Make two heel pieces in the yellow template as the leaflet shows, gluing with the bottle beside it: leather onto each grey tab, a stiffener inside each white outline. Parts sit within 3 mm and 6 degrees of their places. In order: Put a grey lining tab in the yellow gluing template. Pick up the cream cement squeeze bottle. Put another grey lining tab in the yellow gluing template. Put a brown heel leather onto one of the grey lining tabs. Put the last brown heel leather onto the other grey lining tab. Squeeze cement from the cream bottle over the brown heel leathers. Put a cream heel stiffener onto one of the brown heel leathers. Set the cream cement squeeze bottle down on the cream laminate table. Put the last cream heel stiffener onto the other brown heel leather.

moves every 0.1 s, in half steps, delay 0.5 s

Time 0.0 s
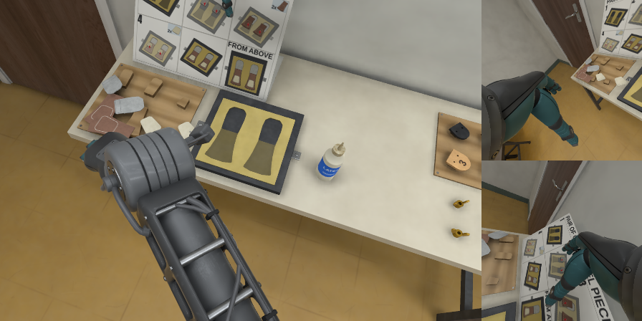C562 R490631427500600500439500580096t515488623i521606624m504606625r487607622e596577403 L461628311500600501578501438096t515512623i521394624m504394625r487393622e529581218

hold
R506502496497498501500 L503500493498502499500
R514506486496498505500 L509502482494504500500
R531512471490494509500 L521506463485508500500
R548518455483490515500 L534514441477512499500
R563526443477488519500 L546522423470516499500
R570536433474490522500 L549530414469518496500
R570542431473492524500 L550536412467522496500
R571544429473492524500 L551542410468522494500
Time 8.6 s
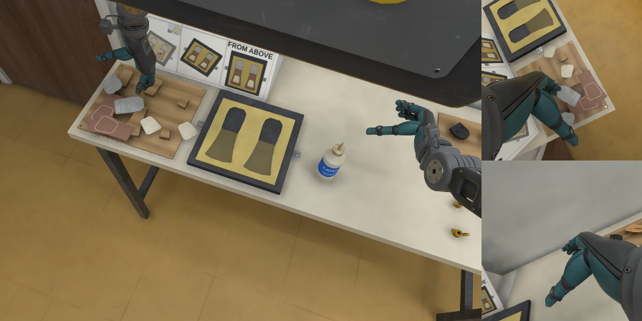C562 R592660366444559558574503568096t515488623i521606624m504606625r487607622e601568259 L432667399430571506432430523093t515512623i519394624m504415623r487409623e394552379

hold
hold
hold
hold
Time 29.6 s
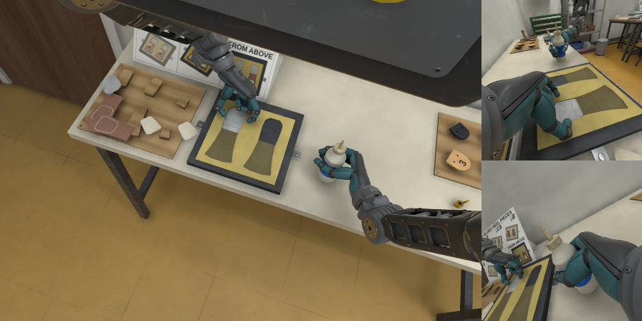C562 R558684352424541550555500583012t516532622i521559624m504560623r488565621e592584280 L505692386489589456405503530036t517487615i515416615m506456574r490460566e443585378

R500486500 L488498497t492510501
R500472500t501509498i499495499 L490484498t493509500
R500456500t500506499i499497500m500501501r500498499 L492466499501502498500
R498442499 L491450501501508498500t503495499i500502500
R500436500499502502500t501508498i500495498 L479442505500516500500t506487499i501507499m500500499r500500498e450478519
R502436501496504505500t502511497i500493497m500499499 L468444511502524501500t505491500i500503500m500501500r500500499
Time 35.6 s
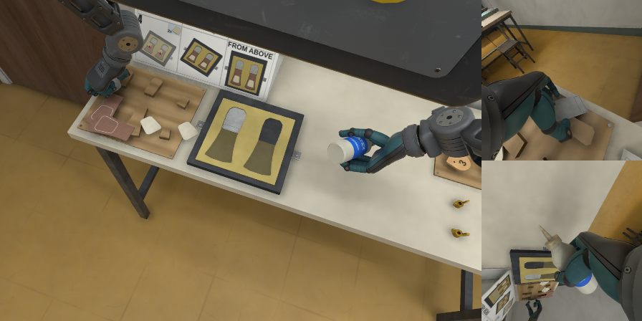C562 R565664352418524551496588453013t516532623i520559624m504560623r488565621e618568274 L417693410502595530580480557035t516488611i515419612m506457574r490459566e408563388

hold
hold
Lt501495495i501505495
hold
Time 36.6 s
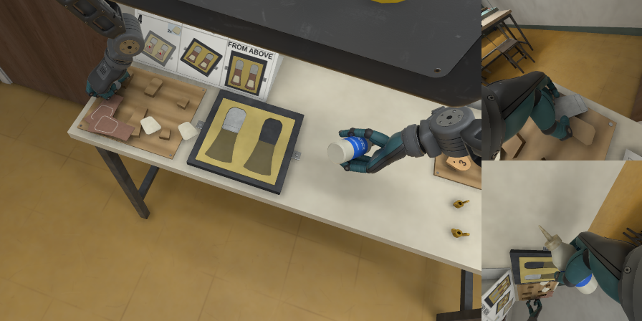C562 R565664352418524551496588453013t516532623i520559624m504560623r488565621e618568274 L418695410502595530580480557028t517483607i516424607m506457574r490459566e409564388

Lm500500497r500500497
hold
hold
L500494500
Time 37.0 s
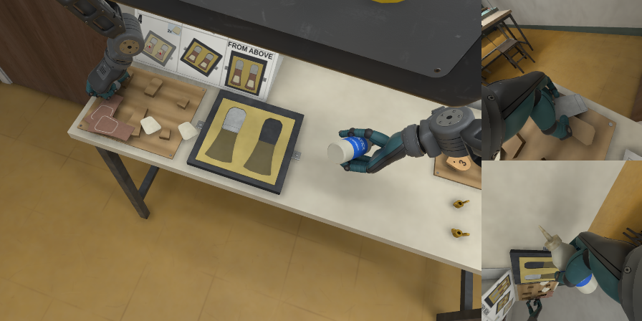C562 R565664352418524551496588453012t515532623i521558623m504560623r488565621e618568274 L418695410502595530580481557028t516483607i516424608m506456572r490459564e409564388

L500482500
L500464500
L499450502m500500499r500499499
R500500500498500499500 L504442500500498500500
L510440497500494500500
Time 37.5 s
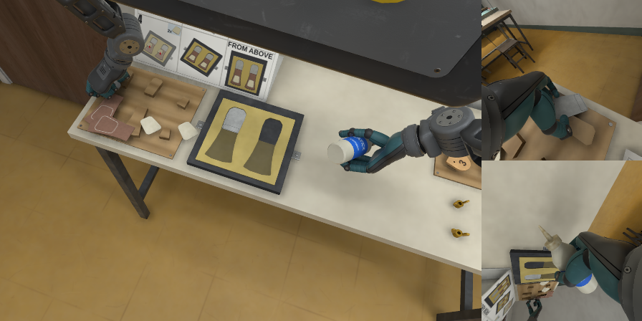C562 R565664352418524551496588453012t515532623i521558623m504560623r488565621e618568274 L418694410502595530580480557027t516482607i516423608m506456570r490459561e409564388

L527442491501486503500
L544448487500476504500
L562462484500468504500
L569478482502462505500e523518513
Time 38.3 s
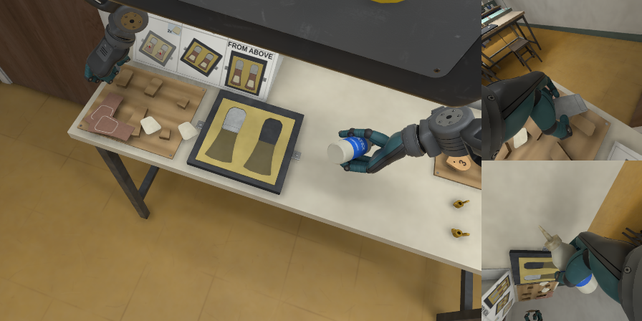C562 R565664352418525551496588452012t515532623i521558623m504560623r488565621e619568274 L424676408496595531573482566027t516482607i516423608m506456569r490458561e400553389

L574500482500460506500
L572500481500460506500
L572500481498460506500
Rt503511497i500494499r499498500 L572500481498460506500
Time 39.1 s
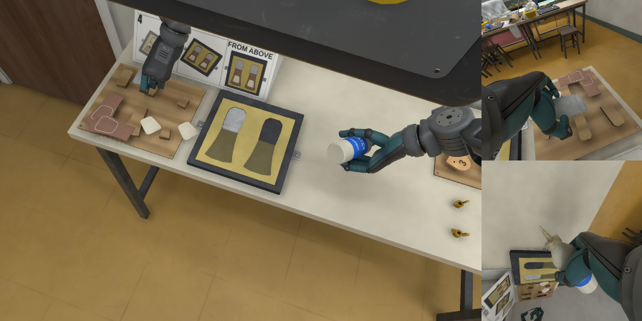C562 R565664352418525551496588452012t515532623i521558623m504560623r488565621e619568274 L454674400471593521525486596027t516482607i516423608m506456569r490458561e416567392

L571500483496460505500
L571500483496460505500
L571500483496460505500
L571500485497460503500
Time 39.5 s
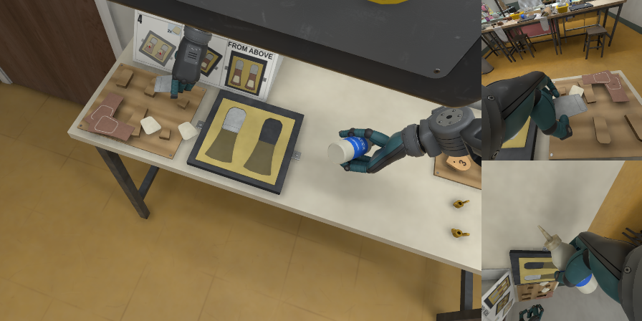C562 R565664352418525551496588452012t516532623i521559624m504560623r487565622e619568274 L468674397463592510498488599027t516482607i516423608m506456569r490458561e424573391

L569500484497460503500
L569500484495460502500
L569500482495460502500
L569500482495460502500
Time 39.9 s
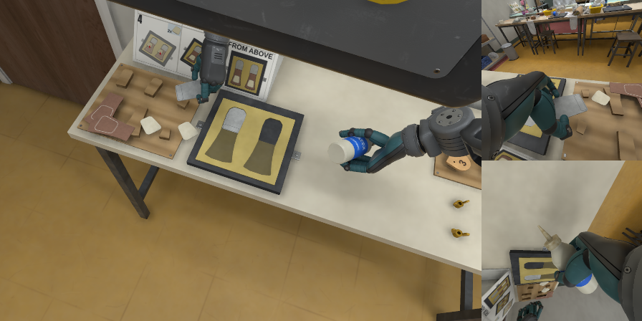C562 R565664352418525551496588452012t516533622i521559624m504560623r487564621e619568274 L482674393459591496471491595027t516482607i516423608m506456569r490458561e433577390

Rt501510498i499492497 L567500484495460502500
L569500484493460502500
L569502484494460500500
L569506482494460500500
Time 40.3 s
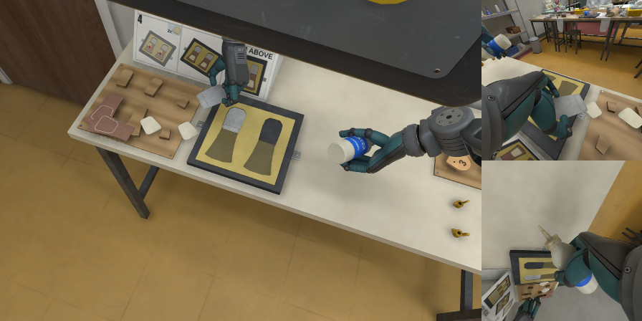C562 R565664352418525551496588452012t516532622i521559624m504560623r487564621e619568274 L496674389460590482446493584027t516482607i516423608m506456569r490458561e439580388

Rt501511497i500494499 L566514481494460500500
L565524483496460500500
L562538484496462500500
L556546484496466499500
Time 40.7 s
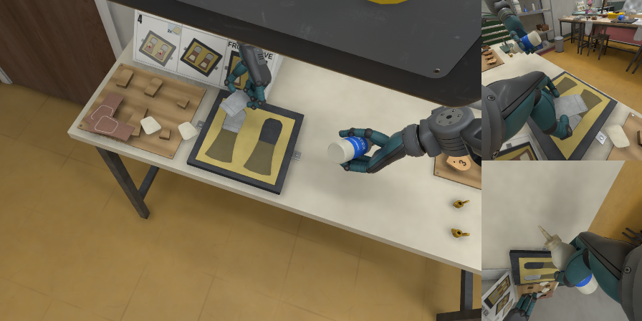C562 R565664352418525551496588452012t516532623i521558623m504560623r487564621e619568274 L510674386466588468425495566027t516482607i516423608m506456569r490458561e445583384

L543548489496476499500
L526544495498484499500
L513534501
L503524499
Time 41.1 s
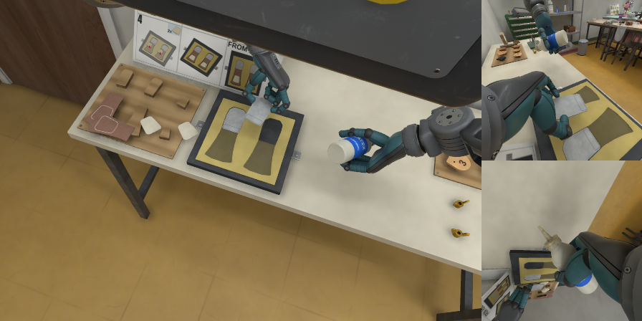C562 R565664352418525551496588452012t516532623i521559624m504560623r487564621e619568274 L522677382475587457411497546027t516482607i516423608m506456569r490458561e450585381

L500512500
hold
hold
hold
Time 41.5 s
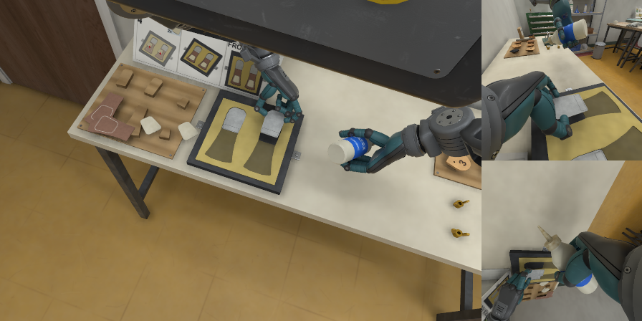C562 R565664352418525551496588452012t516532623i521559624m504560623r487564621e619568274 L530686380482586451405498532027t516482607i516423608m506456569r490458561e460587378

hold
hold
L500504500
L497506501
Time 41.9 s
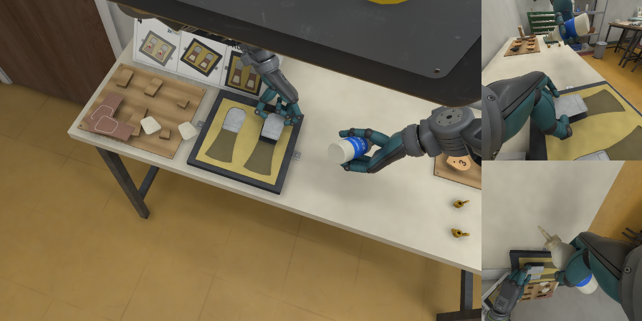C562 R565664352418525551496588452012t516532623i521559624m504560623r487564621e619568274 L530688380482586452405498532027t516482607i516423608m506456569r490458561e464586378

L497512501497500501500
L497516503496500500500
L499520502
L497518501498498499500
L498514499
L498510499
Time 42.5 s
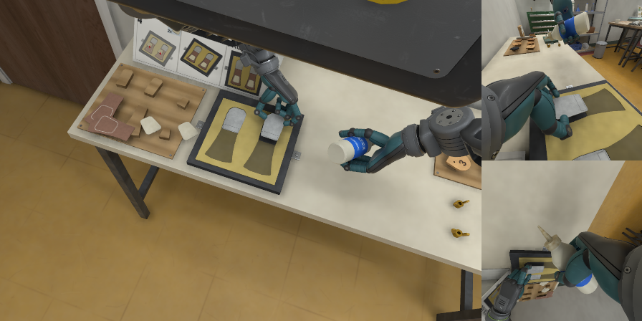C562 R565664352418525551496588452012t516532623i521559624m504560623r487564621e619568274 L530689380482586452405498532027t516482607i516423608m506456569r490458561e465586378

hold
hold
hold
hold
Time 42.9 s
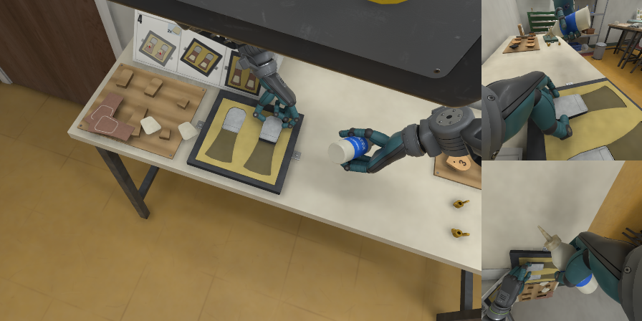C562 R565664352418525551496588452012t516532623i521559624m504560623r487564621e619568274 L529693381483585449405499531027t516482607i516423608m506456569r490458561e473585380

Rt501510497i499492497r501497499
hold
hold
hold
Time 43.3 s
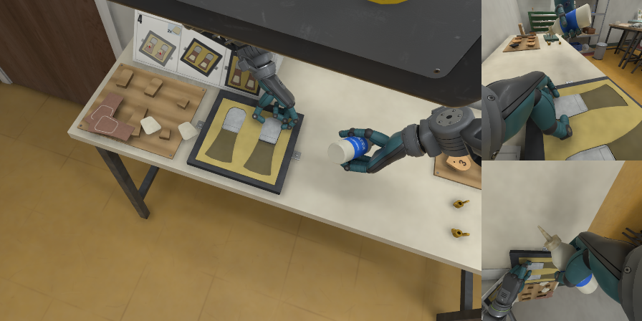C562 R565664352418525551496588452012t516532623i521559624m504560623r487564621e619568274 L529694381483585450405499531027t516482607i516423608m506456569r490458561e474584380

L500498500t500499500i500502500
Lt500501500i500501500
Lt500502501i500498501
Lt499503501i499497502
Li499497501m500500501r500500501
Li500499500m500500503r500501503
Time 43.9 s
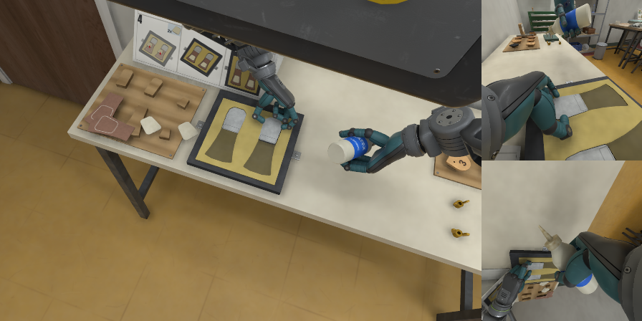C562 R565664352418525551496588452011t516532622i520557623m504560623r488564621e619568274 L529694380483585450405499531027t516482607i516423608m506456569r490458561e474584380

Li500499500
hold
Lm500500501
L500496500t500504505i499495506m500500501r500500501
L500490500i499494507m500500502r500500502
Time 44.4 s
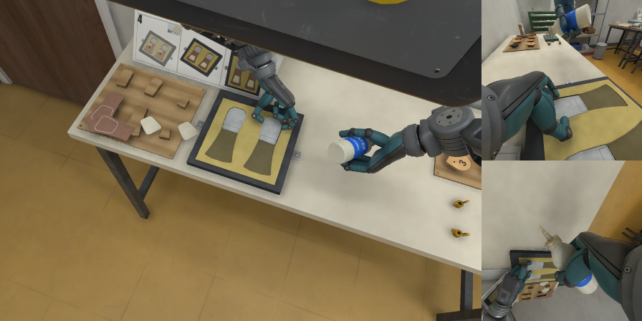C562 R565664352418525551496588452011t516532622i520557623m504560623r488564621e619568274 L529693380483585450405499531031t516485608i516421609m506456569r490459561e473585380

L498490499i499494507m500500502
Li499495504
L501500496i500496502r500500501
hold
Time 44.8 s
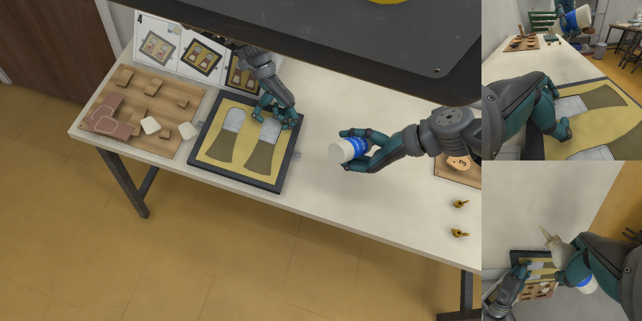C562 R565664352418525551496588452011t516532622i520557623m504560623r488564621e619568274 L529693381483585449405499531033t515486609i516420610m506457572r490459564e473585380

Li500496500
hold
Li500498499
hold
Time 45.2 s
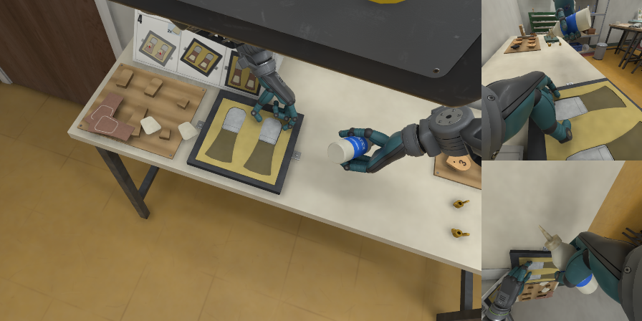C562 R565664352418524551496588452011t516532622i520557623m504560623r488564621e619568274 L529692381483585450405499531037t516489613i515418616m506457574r490459565e469585379

L500494500i500499499
L500484500
L499476502i500502499
Rt500510498i500494499 L501474498503500497500t500496496i500507493e453504499
L499480497511502494500t501495494i501507493
L496490494520502488500t500497497i500503498
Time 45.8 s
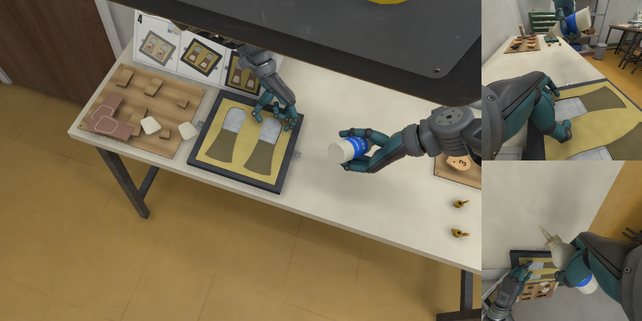C562 R565664352418525551496588452011t516532622i520557623m504560623r488564621e619568274 L529692380483585449405499531039t516489613i515415616m506457574r490460566e469586379

L495496491527504485500t500497499i500502500r500500499
L494498489533504481500t500500499i500499500r500501500
L493496491534504479500t500496499i501504498r500500499
Rt502511497 L493498491535504477500t500493498i501507497m500500497r500500497
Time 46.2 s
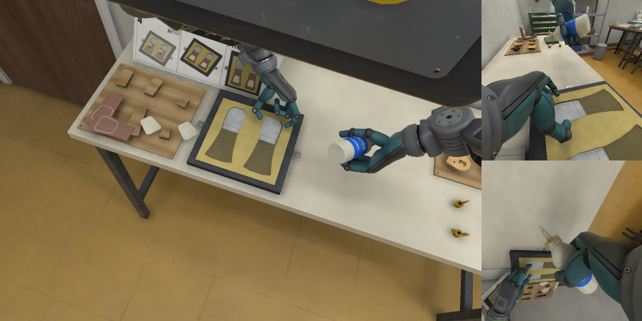C562 R565664352418525551496588452012t515532622i521558623m504560623r488564621e619568274 L529688381483585450405499531037t516488612i515417613m506457574r490459566e463586378

L494500493534504479500t500491498i501509497
L495504491532504480500t500503499i500497499m500500501r500500501
L496512494525502486500t500506500r500500503
L497520497516502491500i499494501
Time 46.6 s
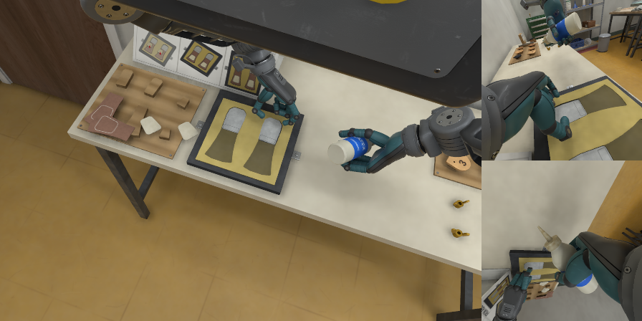C562 R565664352418525551496588452013t514532623i521558624m504560623r488564621e619568274 L529687380492595470406503534030t516484608i516421609m506457574r490460566e447588372

L498524499
L500520500503500497500
L502512501501500498500
Rt503510498 L500504500
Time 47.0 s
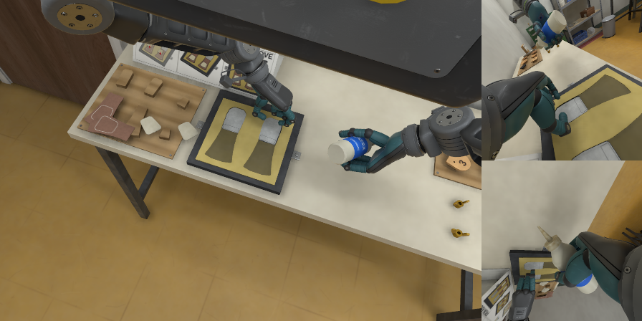C562 R565664352418525551496588452012t515532623i521558624m504560623r488564621e619568274 L528687379504599490407507537020t516478606i517428607m506457572r490460563e440587368

hold
hold
hold
L500502500
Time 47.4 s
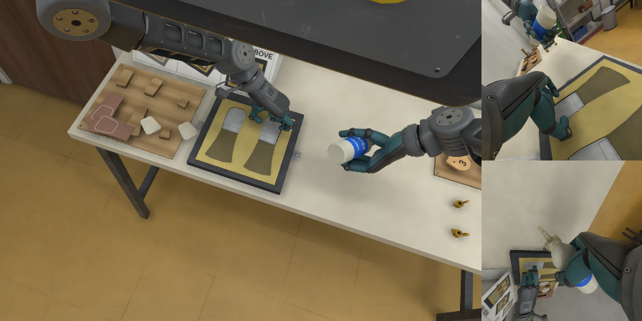C562 R565664352418525551496588452012t515532623i521558624m504560623r488564621e619568274 L528691379508600497408508538030t516484607i516422608m506457574r490460566e441588365

L500506500
L502510501
L502510501
L502508501
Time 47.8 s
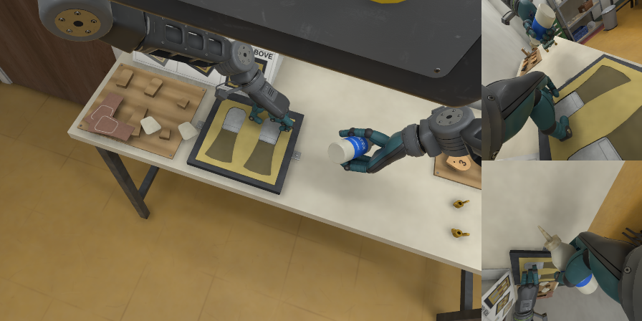C562 R565664352418525551496588452013t516531623i521558624m504560623r488564621e619568274 L528691379508600497408508539030t516484607i516422608m506457574r490460566e441588365

L500508500
L500508500
L500508500
L500500500
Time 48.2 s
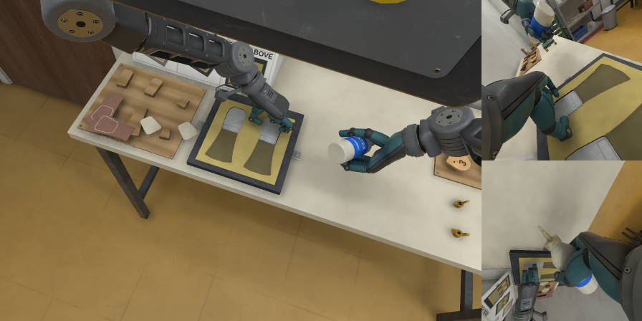C562 R565664352418525551496588452013t516531623i521558624m504560623r488564621e619568274 L528693379508600497408508539030t516484607i516422608m506457574r490460566e442588365

hold
hold
hold
hold
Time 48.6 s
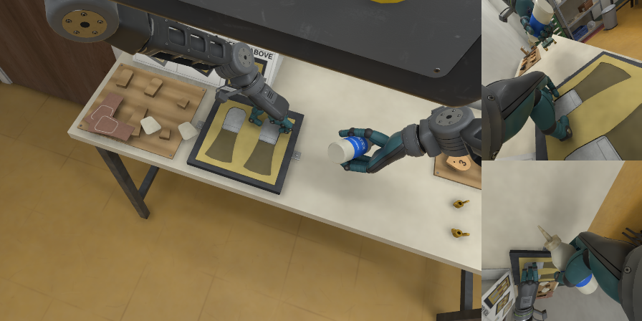C562 R565664352418525551496588452013t516531623i521558624m504560623r488564621e619568274 L528694379508600497408508539029t516484607i516422608m506457574r490460566e443588365

hold
L503500499
Rt501511497 L505500498
L509500495
L510500496
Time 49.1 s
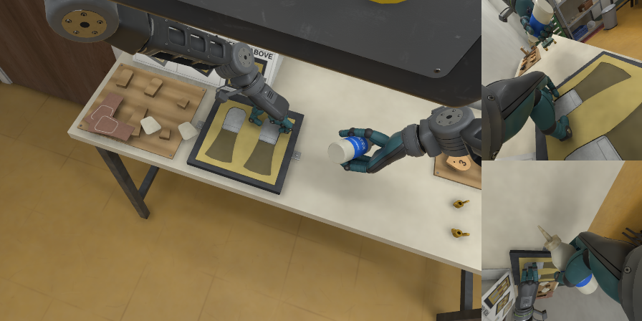C562 R565664352418525551496588452013t516531623i521558624m504560623r488564621e619568274 L528694379508600497408508539030t516484607i516422608m506457574r490460566e443588365

L510500496
L508500497
L503494499
L498486499
L496474500
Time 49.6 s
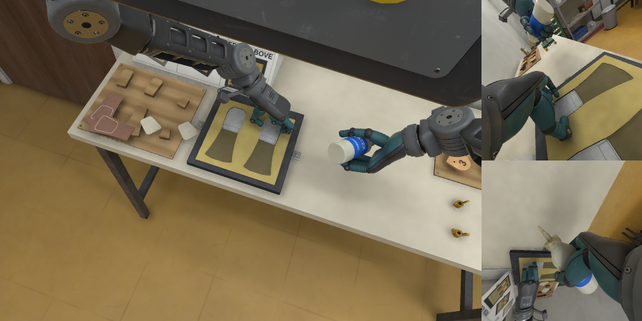C562 R565664352418525551496588452013t516532623i521558624m504560623r488564621e619568274 L529694378508600497408508539030t516484607i516422608m506457574r490460566e444589365

L496466500
L499468502
L499478502
L502490501
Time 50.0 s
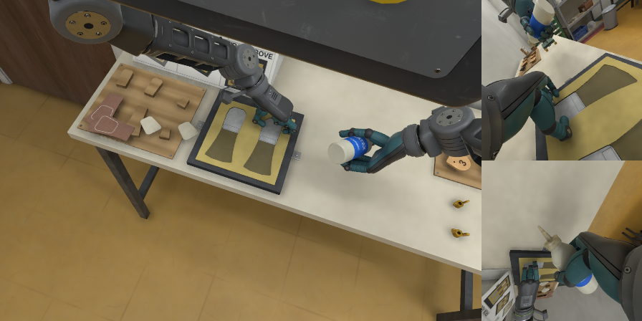C562 R565664352418525551496588452012t516532623i521559624m504560623r488564621e619568274 L530693378508600497408508539030t516484607i516422608m506457574r490460566e443588365

L500496500
hold
hold
hold
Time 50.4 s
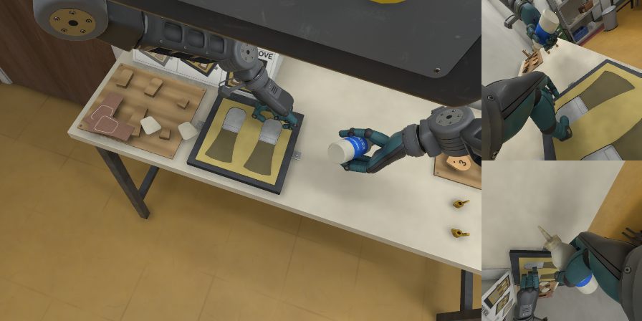C562 R565664352418524551496588452012t516532623i521559624m504560623r488564621e619568274 L530687378508600497408508539030t516484607i516422608m506457574r490460566e439587365

L500494500t499504504i499496505
L500484500
L497466501500502500500t499503504
L489454500500504500500t500502502
L472452500497512501500
